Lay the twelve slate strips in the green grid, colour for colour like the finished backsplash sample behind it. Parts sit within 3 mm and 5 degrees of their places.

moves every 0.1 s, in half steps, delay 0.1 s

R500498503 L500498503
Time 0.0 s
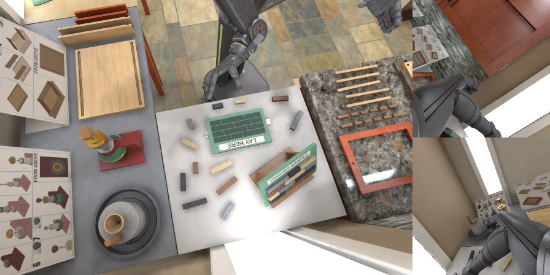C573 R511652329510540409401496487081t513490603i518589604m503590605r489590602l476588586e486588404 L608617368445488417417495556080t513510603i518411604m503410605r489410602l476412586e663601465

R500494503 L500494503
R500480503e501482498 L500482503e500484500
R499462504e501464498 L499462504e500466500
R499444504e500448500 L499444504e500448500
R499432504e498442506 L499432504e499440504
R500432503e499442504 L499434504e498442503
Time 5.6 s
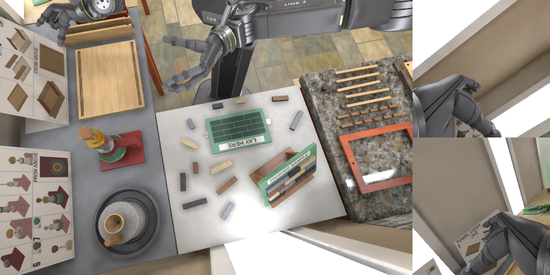C573 R384632366438540432425496566060t513489603i513588604m505537566r491534557l482532552e424568435 L478597319401488487488495599080t513510603i518411604m503410605r489410602l476412586e587581341

Rr500500499l500500499 Li499500500m500506500r500501500
Rl500500499 Li498500500m500528495r500517501l501507503
Li496500500m501547477r501544490l503531505
Li496500500m502544463r502554465l506551489
Lm502526466r502539456l505547465
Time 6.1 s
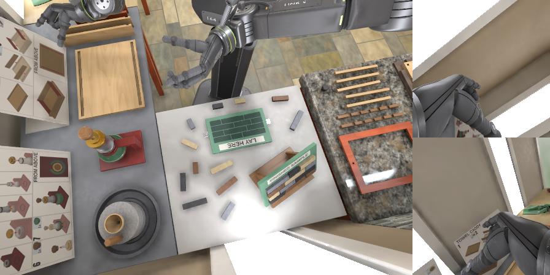C573 R384632366438540432425496566060t513489603i513588604m505537562r491534555l482533550e424568435 L478597319401489487488495599068t513510603i515411604m503448593r490440600l478431591e587581341

Lr501515464l504525460
Lm500502493l501506475
Lm500501495l500500493
Lm500500496r500499498l500500498
R502506504499502494500 Lr500500499
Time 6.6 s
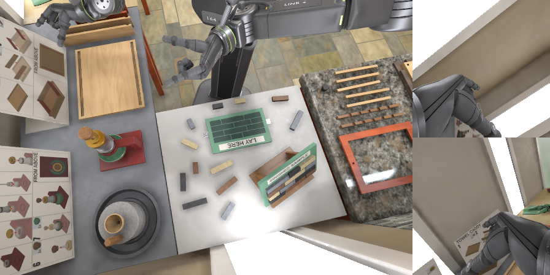C573 R384632366438540432425496566060t513489603i513588604m505537562r491534555l482533550e424568435 L478597319401489487488495599060t513511603i513412604m505464564r491467557l482468553e587581341

R502524511499506484500
R502554521496510468500e479518509 Lr500500499l500500499
R507590532493518448500e467528516
R521624539488524427500e455542522
R543652543481532406500e444556527
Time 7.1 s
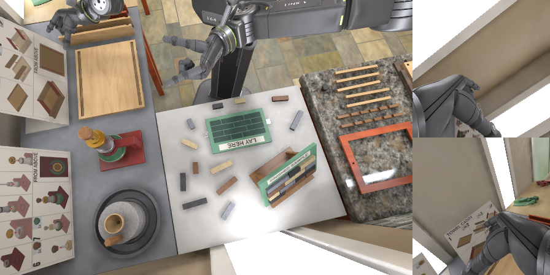C573 R385642369442550435431512571060t513489603i513588604m505537562r491534555l482533550e421570436 L478597319401489487488495599060t513511603i513412604m505463562r491466555l482468551e587581341

R575670539475540387500e435570532
R615676528471550369500e430586533
R655666510465558355500e427604534
R690640488462570343500e426622531
R713602460461582335500e429638528
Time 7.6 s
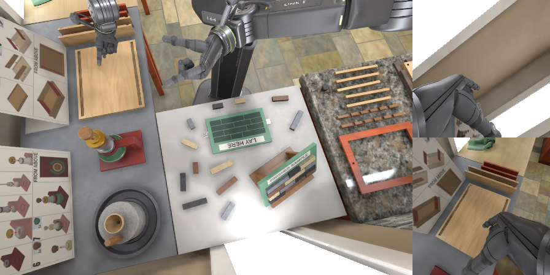C573 R405677375476573436491564576060t513489603i513588604m505537562r491534555l482533550e409585442 L478597319401489487488495599060t513511603i513412604m505463562r491466555l482468551e587581341

R715558432463594331500e434652520
R700518409471606330500e444666509
R669490394485616332500
R634480387504622336500
R602490388525620344500
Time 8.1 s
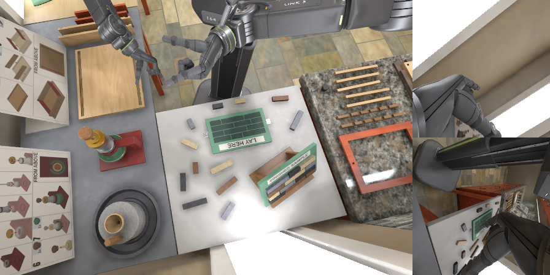C573 R446686359509564424594519527060t513489603i513588604m505537562r491534555l482533550e396615445 L477597319401489487488495599060t513511603i513412604m505463562r491466555l482468551e587581341

R582514399547614354500
R576542417565604367500e513670450
R584566440582588381500e526658443
R600584466594570395500e537646438
R617594495601550410500e544630438
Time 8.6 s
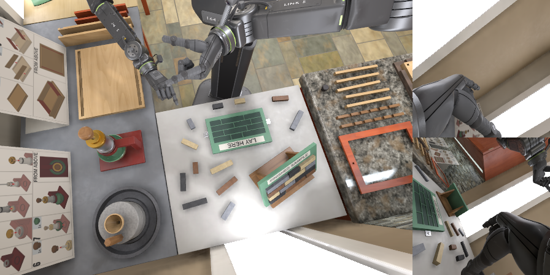C573 R463692342523577441560441446060t513489603i513588604m505537562r491534555l482533550e395649438 L477597319401489487488495599060t513511603i513412604m505463562r491466555l482468551e587581341

R631588519600532424500e548612439
R636574540596518438500e549594442
R632556552586506451500e547576445
R617540556575498463500e542560451
R597526554561492472500e535544458
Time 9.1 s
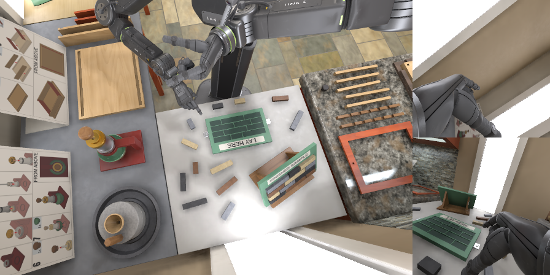C573 R490709348557582490521474406060t513489603i513588604m505537562r491534555l482533550e405672426 L478597319401489487488495599060t513511603i513412604m505463562r491466555l482468551e587581341

R572514544544492482500
R545506530527494490500
R523502516513496495500
hold
hold
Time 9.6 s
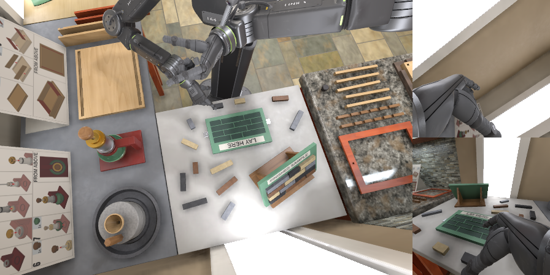C573 R502711355566574513524496403060t513489603i513588604m505537562r491534555l482533550e410679421 L478597318401488487488495599060t513511603i513412604m505463562r491466555l482468551e587581341

R502498501
hold
hold
hold
hold
R502498504
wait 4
L500500503502502501500
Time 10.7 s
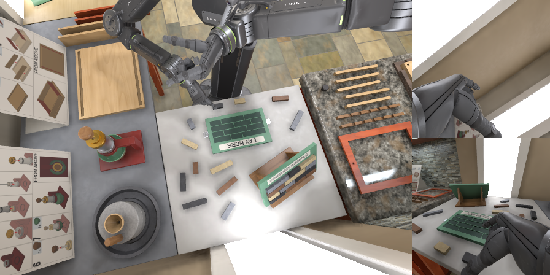C573 R502711356566574514524497403060t513489603i513588604m505537562r491534555l482533550e410679420 L478597319401488487488495599060t513511603i513412604m505463562r491466555l482468551e587581341

L495504507507504505500
L490510510513506509500
L486518517522510513500
L479524522531514519500
L475530529539518525500
